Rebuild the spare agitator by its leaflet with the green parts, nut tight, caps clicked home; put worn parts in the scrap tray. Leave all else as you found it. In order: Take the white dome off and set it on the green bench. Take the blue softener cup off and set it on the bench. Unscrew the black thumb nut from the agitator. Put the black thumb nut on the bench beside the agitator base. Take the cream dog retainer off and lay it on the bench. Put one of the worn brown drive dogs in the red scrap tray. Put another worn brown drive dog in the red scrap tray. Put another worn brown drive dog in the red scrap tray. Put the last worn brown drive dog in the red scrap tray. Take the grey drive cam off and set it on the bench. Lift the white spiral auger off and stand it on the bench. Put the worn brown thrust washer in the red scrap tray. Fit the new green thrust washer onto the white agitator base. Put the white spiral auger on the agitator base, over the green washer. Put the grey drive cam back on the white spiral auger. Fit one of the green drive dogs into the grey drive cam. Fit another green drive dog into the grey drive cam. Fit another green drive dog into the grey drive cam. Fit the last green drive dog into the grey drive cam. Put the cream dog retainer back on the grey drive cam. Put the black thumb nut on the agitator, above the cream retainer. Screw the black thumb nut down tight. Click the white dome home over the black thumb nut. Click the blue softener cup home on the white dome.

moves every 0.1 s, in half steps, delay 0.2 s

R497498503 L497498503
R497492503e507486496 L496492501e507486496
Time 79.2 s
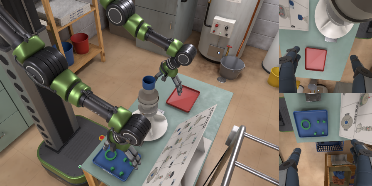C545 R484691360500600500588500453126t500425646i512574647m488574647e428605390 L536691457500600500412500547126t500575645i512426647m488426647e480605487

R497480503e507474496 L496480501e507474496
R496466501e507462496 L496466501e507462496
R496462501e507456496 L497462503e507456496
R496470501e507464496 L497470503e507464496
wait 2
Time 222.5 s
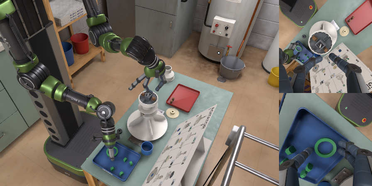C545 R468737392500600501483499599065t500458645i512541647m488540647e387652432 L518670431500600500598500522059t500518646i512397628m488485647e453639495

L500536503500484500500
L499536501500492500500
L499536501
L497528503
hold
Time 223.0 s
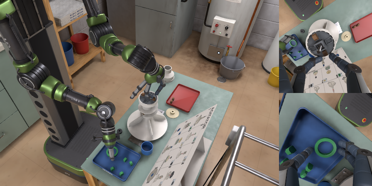C545 R468737392500600501483499598065t500458645i512541647m488540647e387652432 L518678431500600500590500544059t500518646i512397628m488485647e454638494

hold
hold
hold
Lt500496500m500505499
Lt500493499m500507498
hold
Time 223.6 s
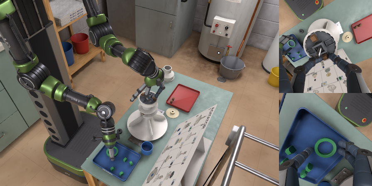C545 R468737392500600501483499598065t500458645i512541647m488540647e387652432 L518682431500600500589500545059t500518646i512397628m488485647e454638494

Lt500493498m500506497
Lt500492497m500506497
Lt500492497
hold
Lt500495498m500507498
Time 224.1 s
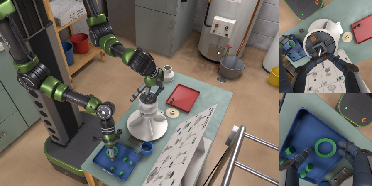C545 R468737392500600501483499598065t500458645i512541647m488540647e387652432 L518682431500600500589500545051t500512645i512397628m488490645e454638494

Lm500508497
hold
hold
L499484501
L499468501
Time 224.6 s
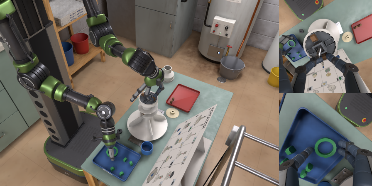C545 R468737392500600501483499598065t500458645i512541647m488540647e387652432 L518682431500600500589500545050t500510644i512397628m488489646e454638494

L499444501
L501430504
L502428517
L507444534
L514494566
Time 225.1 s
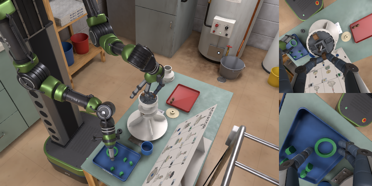C545 R468737392500600501483499598065t500458645i512541647m488540647e387652432 L518675431500600500589500545050t500510644i512397628m488489646e454638494

L521548594
L527590613
L533606619
L542612614
L552614604
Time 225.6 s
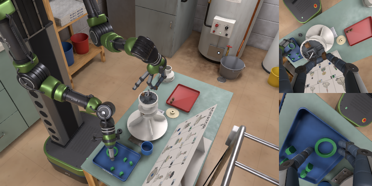C545 R468737392500600501483499598065t500458645i512541647m488540647e387652432 L521675444500600500589500545050t500510644i512397628m488489646e453642502

L567614591
L580616579
L596614567
L605614559
L608614550
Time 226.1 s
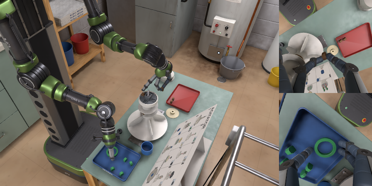C545 R468737392500600501483499599065t500458645i512541647m488540647e387652432 L531696463499600500589501545050t500510644i512397628m488489646e452646513

L600612544
L572606532
L542596519
L515574508
L503552503
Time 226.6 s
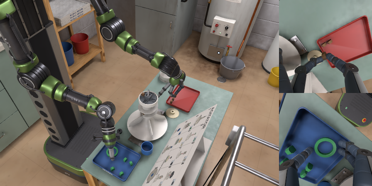C545 R468737392500600501483499599065t500458645i512541647m488540647e387652432 L553722474499600500589501545050t500510644i512397628m488489646e468639509

L497536500
L497526500
L497518500
hold
hold
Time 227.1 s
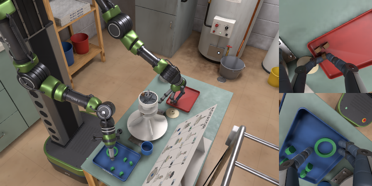C545 R468737392500600501483499598065t500458645i512541647m488540647e387652432 L555734475500600500589500545050t500510644i512397628m488489646e476632505

hold
hold
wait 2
L497496503
L497494503
hold
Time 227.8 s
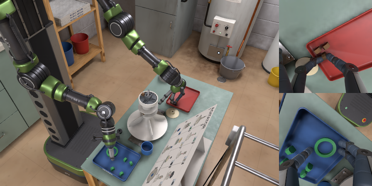C545 R468737392500600501483499599065t500458645i512541647m488540647e387652432 L555735475500600500589500545050t500510644i512397628m488489646e478630504

hold
hold
hold
Lt500504500m500497500
hold
Lt500503499
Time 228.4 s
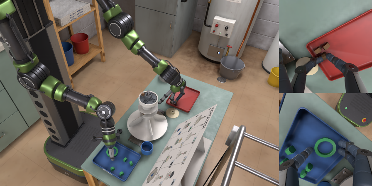C545 R468737392500600501483499599065t500458645i512541647m488540647e387652432 L555735475500600500589500545050t500510644i512397628m488489646e477631504

Lt500502500m500497500
hold
Lt500501501m500498501
Lt500501501
Lt500501501
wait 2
L499476501
L499450501
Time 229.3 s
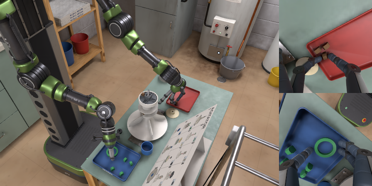C545 R468737392500600501483499598065t500458645i512541647m488540647e387652432 L555735475500600500589500545058t500515645i512397628m488484647e477631504

L496418501
L493392501
L480372499
L462362494
L426368487
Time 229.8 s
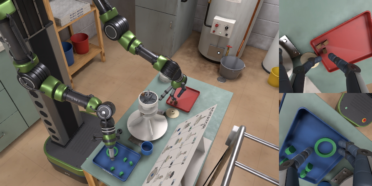C545 R468737392500600501483499599065t500458645i512541647m488540647e387652432 L555727475500600500589500545058t500516645i512397628m488484647e470637509

L392380480
L367394473
L359402464
L364406449
L374408431
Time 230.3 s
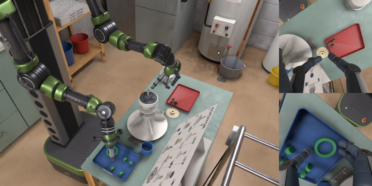C545 R468737392500600501483499599065t500458645i512541647m488540647e387652432 L543701473501600500589500545058t500516645i512397628m488484647e454646515

L391408407
L403410391
L414410376
L424416375
L441454400
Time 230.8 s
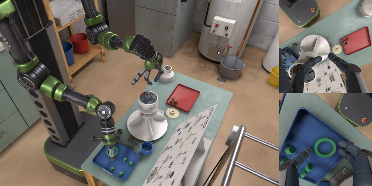C545 R468737392500600501483499599065t500458645i512541647m488540647e387652432 L516681458501600500589499545058t500516645i512397628m488484647e445647513

L461498433
L479532468
L491544487
L497544497
L499542501
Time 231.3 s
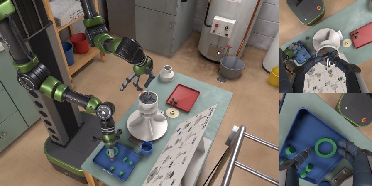C545 R468737391500600501483499598065t500458645i512541647m488540647e387652432 L505674439500600500589500545058t500516645i512397628m488484647e447644502

L499530501
hold
hold
hold
hold
